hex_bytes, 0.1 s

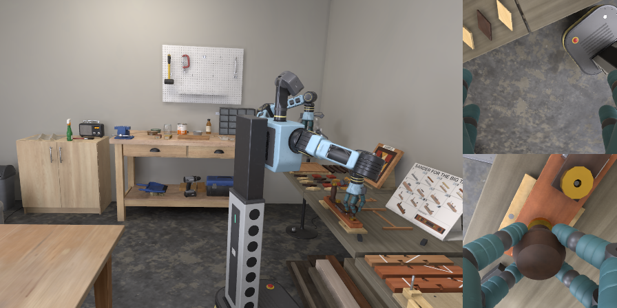R 615 566 1464, 0 100 1, 83 0 56, 19, tips 20 -18 130, 19 18 129, -19 17 130, -19 -18 129. L 473 274 1943, 0 100 0, -34 0 -94, 112, tips 18 66 131, 19 -66 131, -19 -66 131, -19 66 131. Base. Camera 660, 1 21 98, 100 -4 0

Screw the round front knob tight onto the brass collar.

7FF800818800800800F7580080080080080080080080080080080080080080080080080080000D800800800800800800800800800800800800800800800
